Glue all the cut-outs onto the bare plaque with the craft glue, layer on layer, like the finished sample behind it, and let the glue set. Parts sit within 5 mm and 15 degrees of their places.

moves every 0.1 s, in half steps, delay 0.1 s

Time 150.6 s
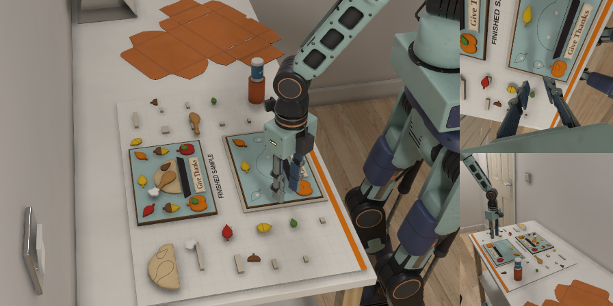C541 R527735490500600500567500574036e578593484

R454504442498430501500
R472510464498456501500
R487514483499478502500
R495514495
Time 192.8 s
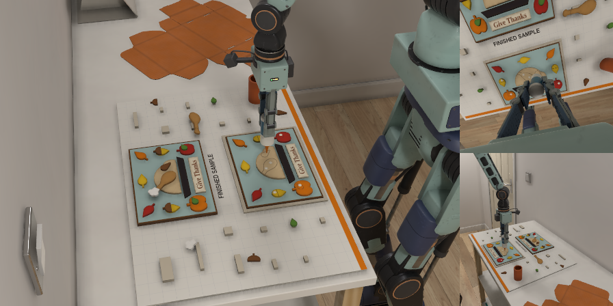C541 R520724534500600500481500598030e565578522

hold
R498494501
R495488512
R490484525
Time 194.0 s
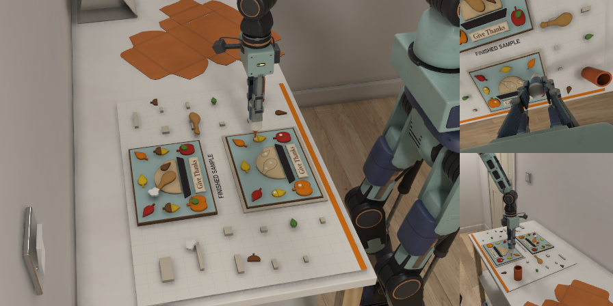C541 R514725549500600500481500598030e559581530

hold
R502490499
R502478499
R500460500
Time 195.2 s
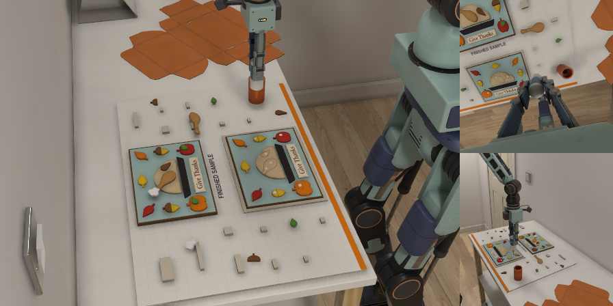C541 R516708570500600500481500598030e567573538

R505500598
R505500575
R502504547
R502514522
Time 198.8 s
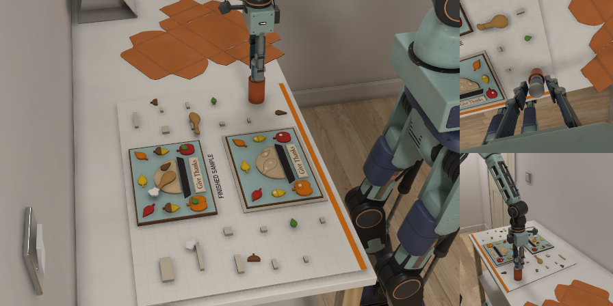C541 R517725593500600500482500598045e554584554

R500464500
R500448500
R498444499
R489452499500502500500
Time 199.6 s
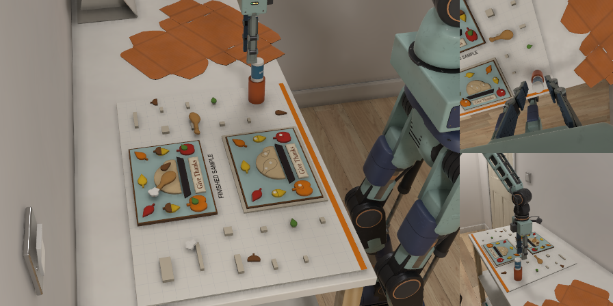C541 R511712593500600500487500599044e557581550

R391544496501524502500
R389544496501526502500
R387542497501526502500
R389542496501524502500
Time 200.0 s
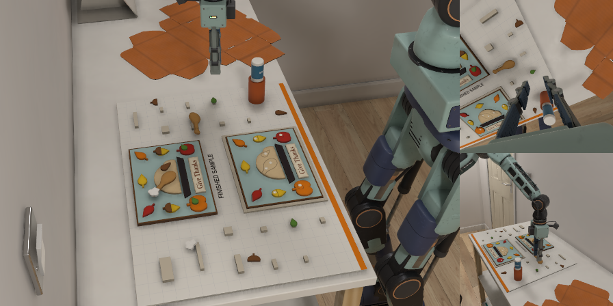C541 R488721592501600500505500600037e542597548

R389544494501526502500
R391542496501526502500
R398540498501522504500
R413536500501520504500
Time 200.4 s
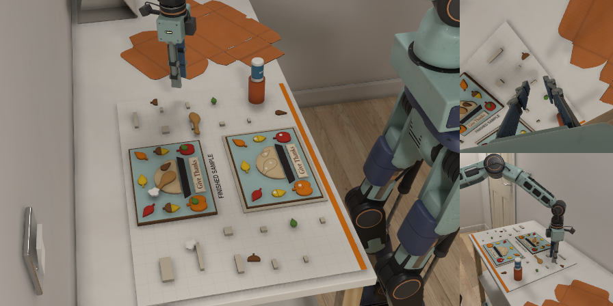C541 R464730591501600500524500597037e531620551

R442530501499514502500
R469526502499508502500
R486520504
R494514502
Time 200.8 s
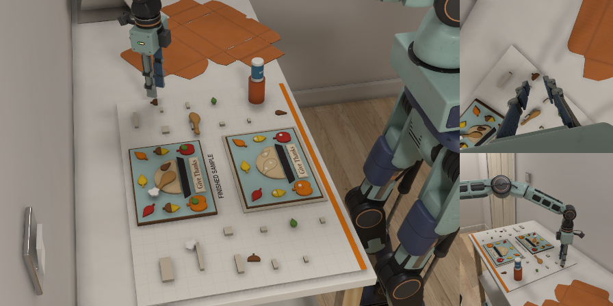C541 R451737590501600500534500594037e528640558

R498510501
hold
hold
hold
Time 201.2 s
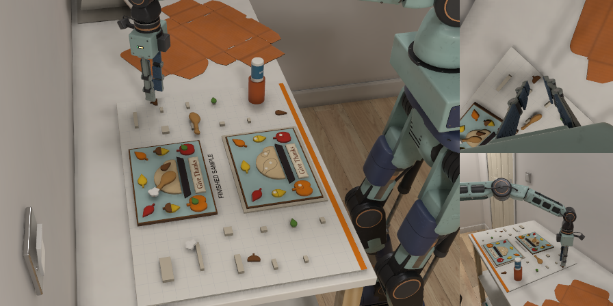C541 R451740590500600500534500594037e528642558

R501506502
R501512502
R502524501
R502530499
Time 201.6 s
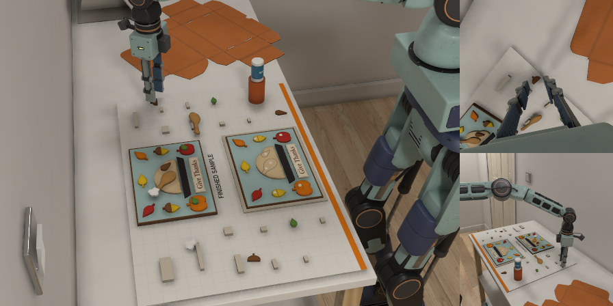C541 R451741590500600500534500594037e527642558

R504526499500498500500
R502514499
R500506500
hold
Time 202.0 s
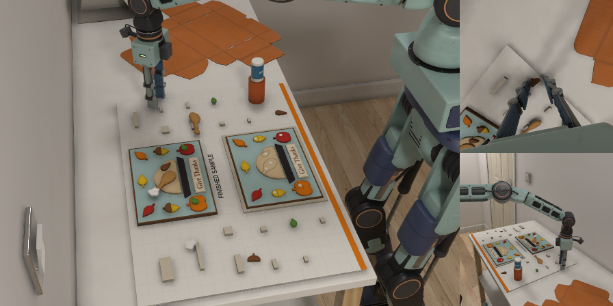C541 R451746590500600500534500594037e527645559

hold
R500502500501500502481
hold
R498502499500500500500
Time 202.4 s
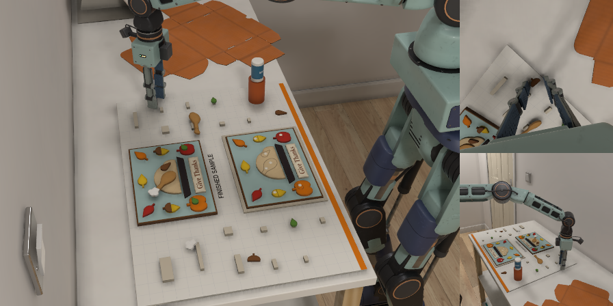C541 R451746591500600500534500594036e527645558

hold
hold
hold
R502498501500500500494
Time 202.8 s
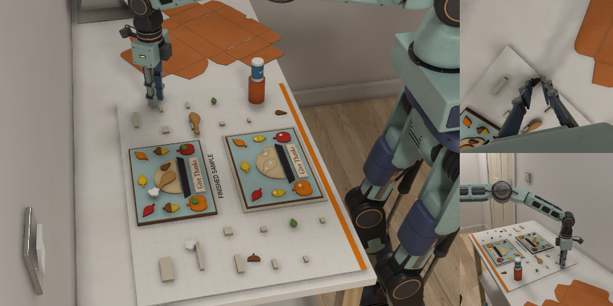C541 R451746590500600500534500594024e527645558

R502490501
R500472500
R501454498
R512454491e503450472
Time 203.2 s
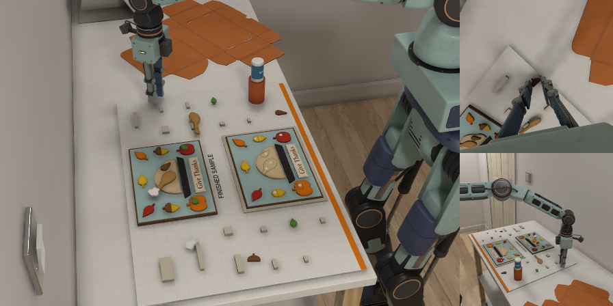C541 R451742591499600500534500594024e527642558

R532466479
R556482462
R579492448
R597496437
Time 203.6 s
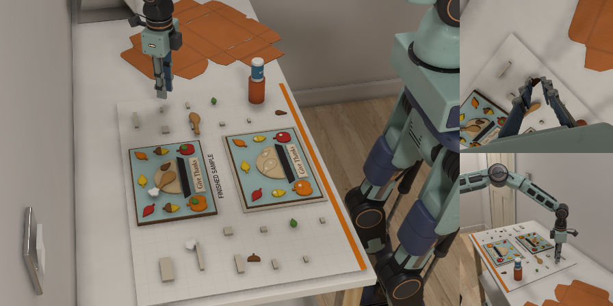C541 R460736585499600500534500594024e529627549

R606498433
R610498432
R610498432
R610498432e545436457
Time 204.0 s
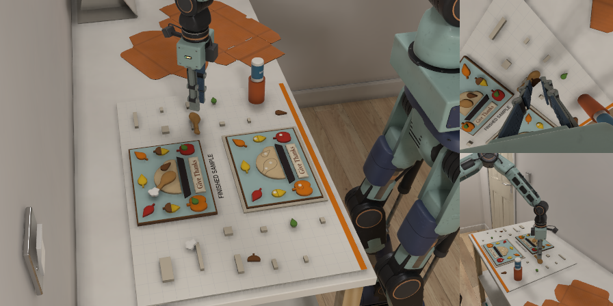C541 R482735570498600501534500594024e537607536

R611498434e546444461
R609498434e545448467
R600498439e543454474
R581502448
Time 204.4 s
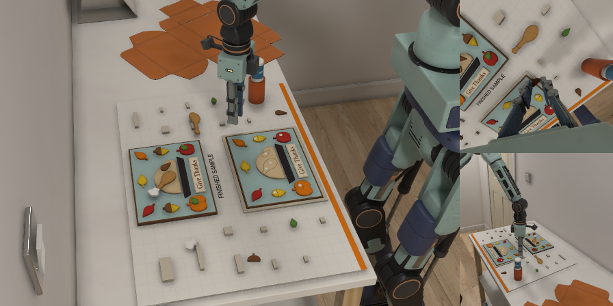C541 R506734556498600501534500594024e547593528

R557508464
R530514482
R513516493
R502514499
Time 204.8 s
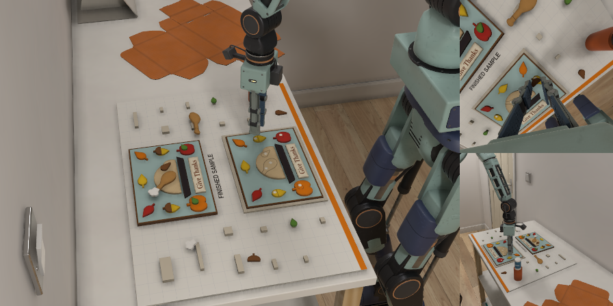C541 R516736549499600501534500594024e552588526

R500510500
hold
hold
hold
R500504500
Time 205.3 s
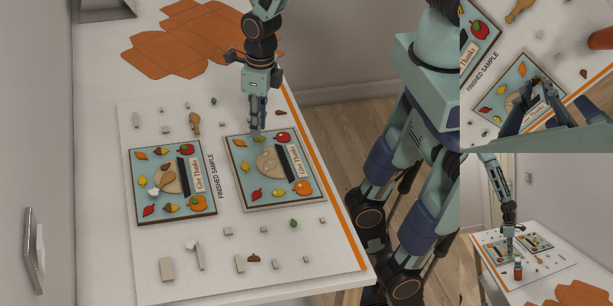C541 R516738549500600500534500594024e551589526

R500510500
R500518500500502500500
R500524500500504500500
R500520500
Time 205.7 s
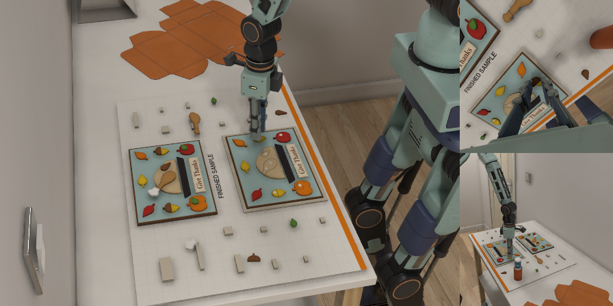C541 R517741549500600500535500594024e549591527

R500512500
hold
R500500500500500500510
R500500500500500500508
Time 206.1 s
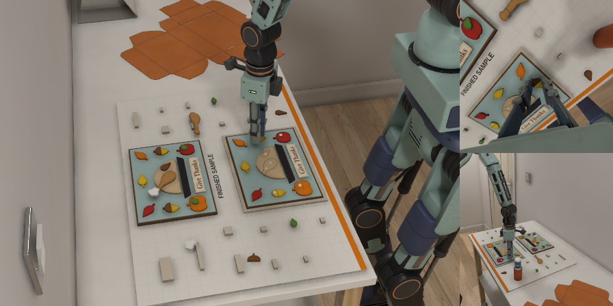C541 R517743549500600500535500593024e548593528

hold
hold
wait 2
R500494500
R500484500
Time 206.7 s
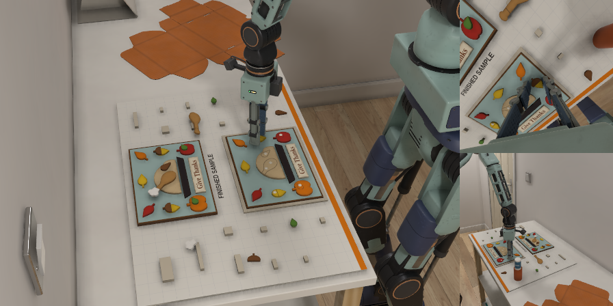C541 R517743549500600500535500594032e548593528

R499472502500504500500
R491466506500508500500
R470472518500522500500
R446486531499540498511
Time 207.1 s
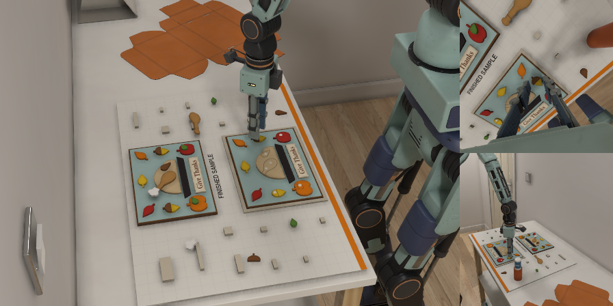C541 R516737549499600500538500592032e551589526

R422494543499558498500
R406498552500570500500
R399498558500576500500e455568493
R400498559500576500500e454572500
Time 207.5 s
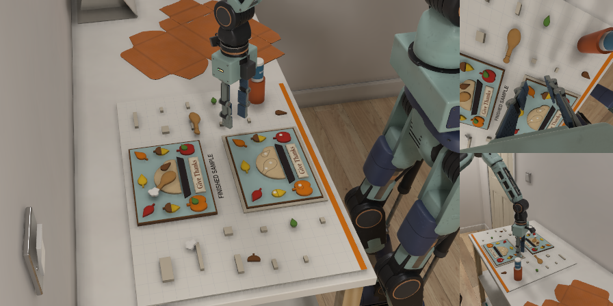C541 R500735558500600500572500570043e545597524

R407498554501570502500
R421500546501560502500
R446506531501540502500
R472512518501522502500
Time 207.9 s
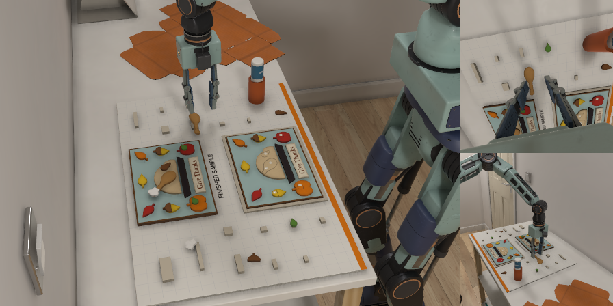C541 R480735570501600500597499525043e536613526

R487514507501510502500
R497514503
R500512500501500502500
hold
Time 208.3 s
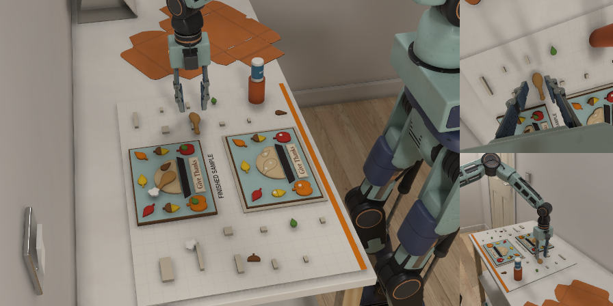C541 R476738572501600500599499514043e533617528

hold
hold
R502506499
R502512499
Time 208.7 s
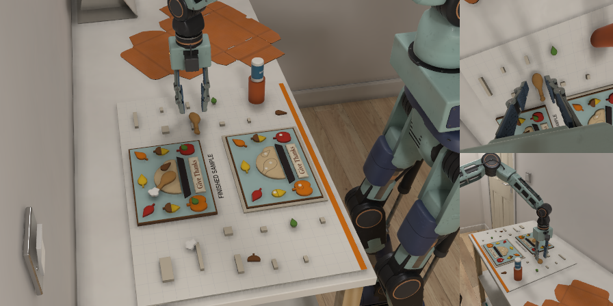C541 R477738572500600500599500515043e533617528

R504520501
R504524501
R502522499500502500500
R499514498
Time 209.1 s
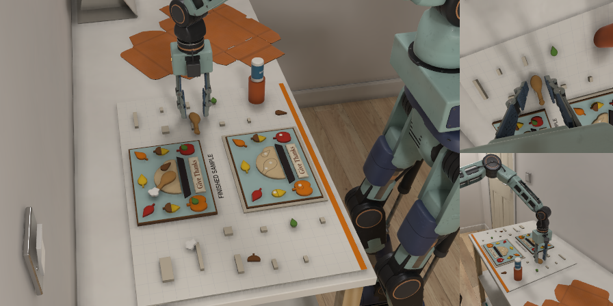C541 R477743572500600500599500514043e532619528

hold
R500502500
hold
hold
R500500500500500500481
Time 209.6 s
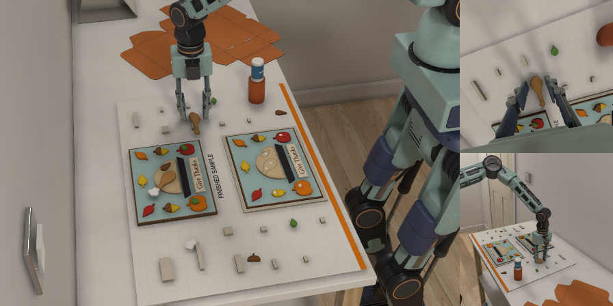C541 R477744572500600500599500514043e532621528

hold
hold
hold
R500498500
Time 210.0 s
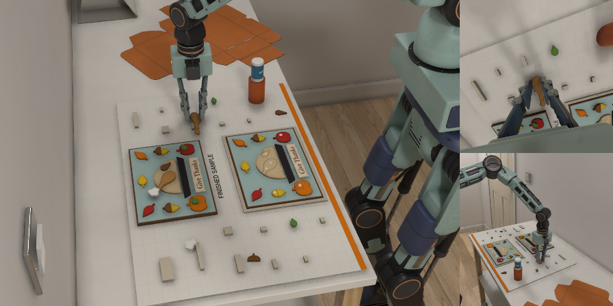C541 R477744572500600500599500514024e532621528

R500492500
R502482499
R503468497
R508460492500502500500
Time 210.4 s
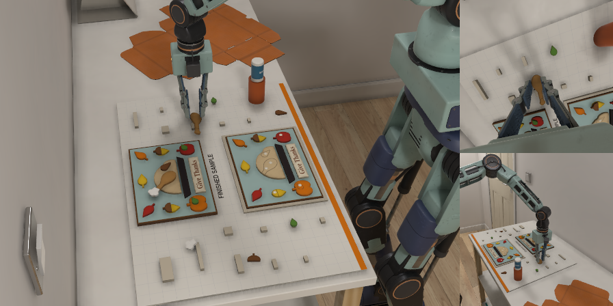C541 R478742572500600500599500514024e533619528

R524468475500510500500e520468468
R546482455500520500500
R567492433500528500500
R580494421500532500500
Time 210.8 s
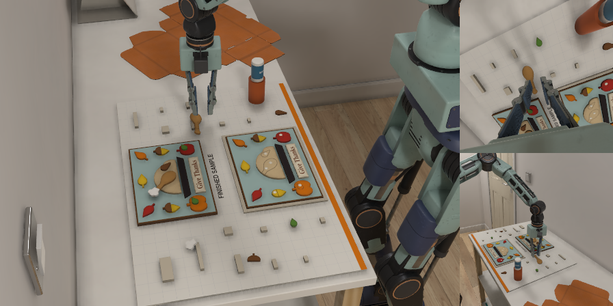C541 R485736565499600500600501503024e537612522

R587496413499534498500
R588496411499536498500e558464429
R589498413499536498500
R589498413501536498500
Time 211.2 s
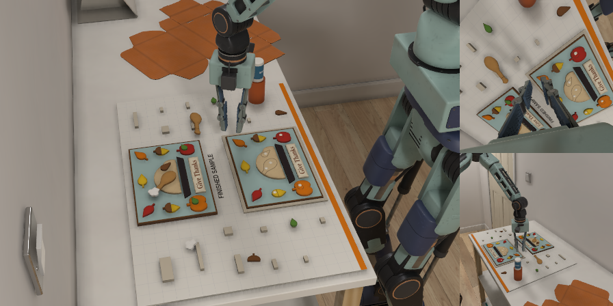C541 R503735546499600500597501477024e548602508

R584498418499534498500
R574500427499530498500
R553504449499522498500
R531510469499512498500
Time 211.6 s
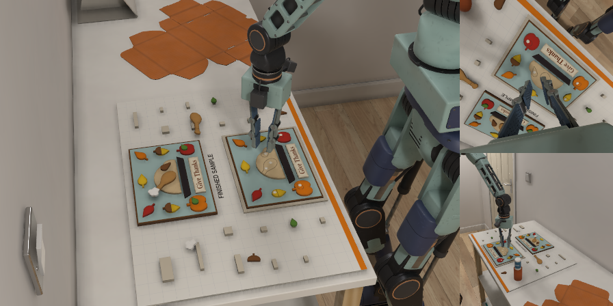C541 R521734529499600501589501455024e562595496

R511514487
R503516495499502498500
R500512500
R500506500
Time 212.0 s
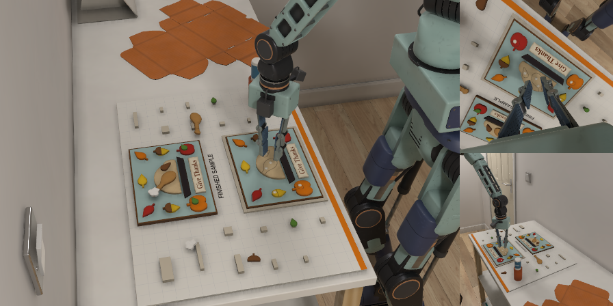C541 R523737526500600501587501451024e564595494

hold
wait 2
R499496502
R495492505500498500500
R489488511500494500500
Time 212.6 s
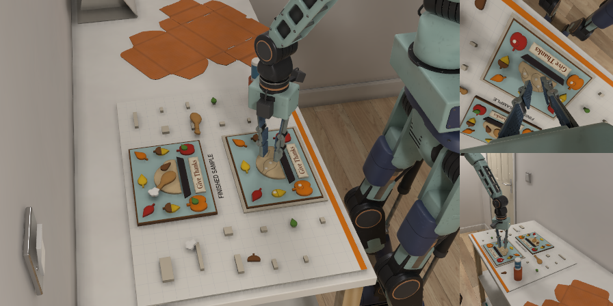C541 R523737526500600500587500451024e563596494

R469492531500486500500
R445496552498476501519e460518527
R428498571498470501500e444526540
R418498580500466500500
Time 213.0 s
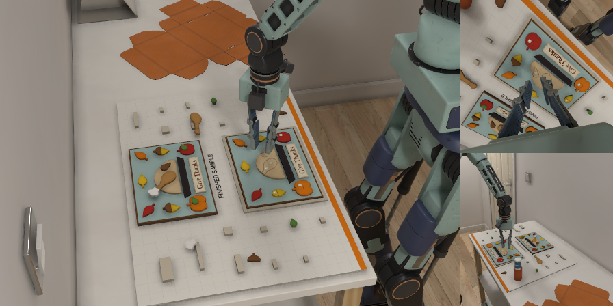C541 R516736533500600500592500460024e559597497

R415498585500462500500
R413498585500462500500
R413496585501462502500
R413496585501462502500
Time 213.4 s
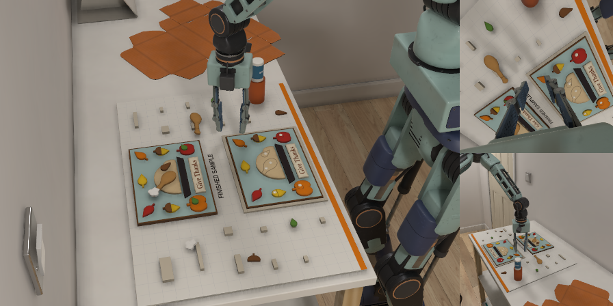C541 R498735551501600500599499487043e546604510

R420498579501466502500
R431502568501470502500
R451506548501478504500e475532538
R470512529501488504500
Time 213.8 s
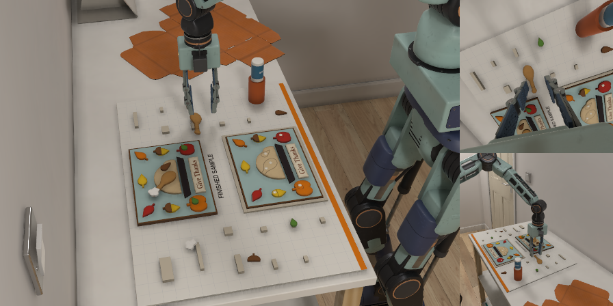C541 R481735568501600500599499513043e536613524

R488514509501496502500
R496514501
R500510500
R500506500
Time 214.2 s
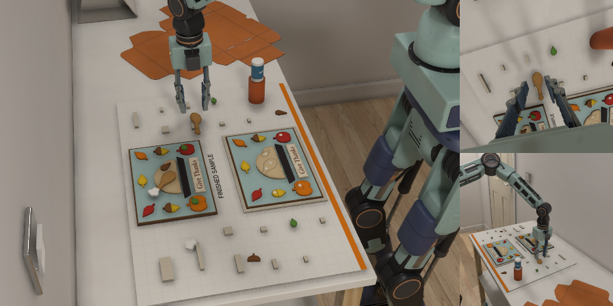C541 R477738572501600500598499519043e534617527

hold
hold
hold
R502504501500506500500
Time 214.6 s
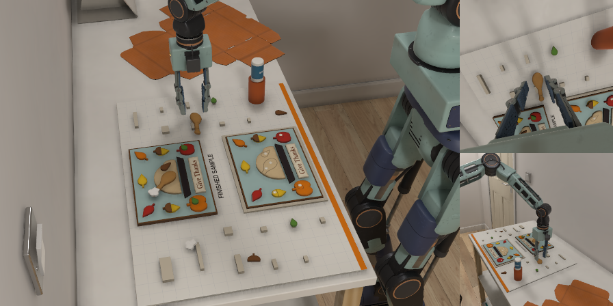C541 R477739572500600500598500519043e533617527

R504510501500510500500
R504520501500512500500
R504526501500512500500
R502522501500508500500
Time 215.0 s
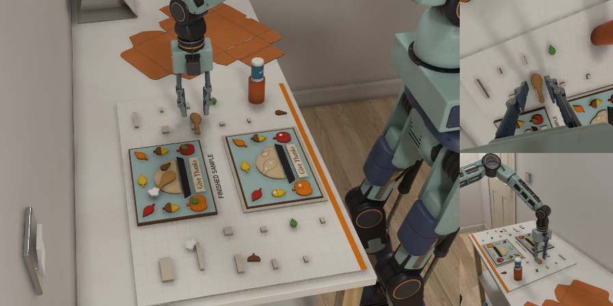C541 R478742572500600500599500511043e533618527

R501514502
R500506500
hold
hold
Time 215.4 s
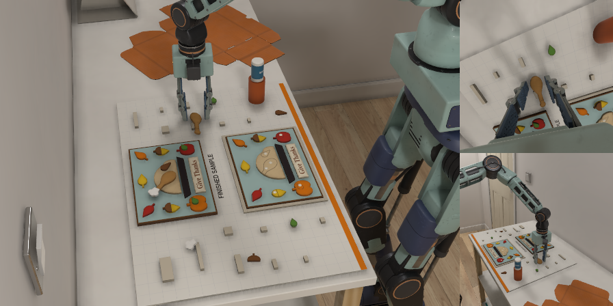C541 R478744572500600500600500509043e532621527

hold
R500500500500500500481
hold
hold
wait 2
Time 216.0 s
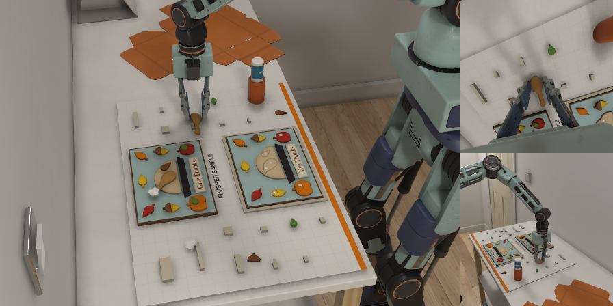C541 R478744572500600500600500509025e532621527

hold
R500498500
R500492500
R502484499
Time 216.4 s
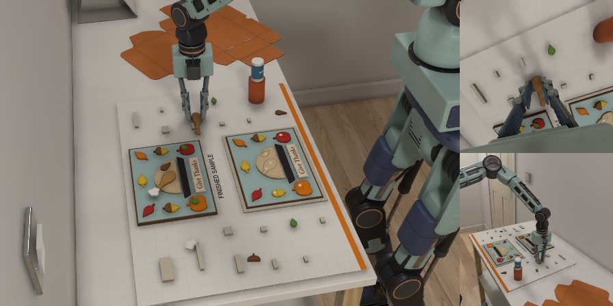C541 R478744572500600500600500509024e532620527

R503470497
R508460492500504500500
R524466475500510500500
R544482455500516500500
